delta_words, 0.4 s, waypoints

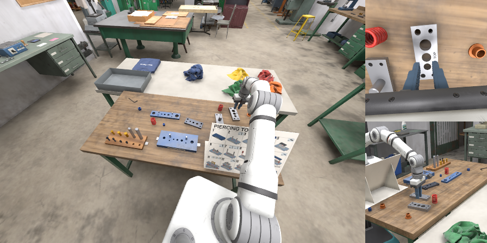R 427 681 678, 0 100 -1, 100 0 1, 21. Base. Camera 767, 0 78 62, 100 0 0

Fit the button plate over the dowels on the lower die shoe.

R down 4 away 1 tipaway 0 B501500500
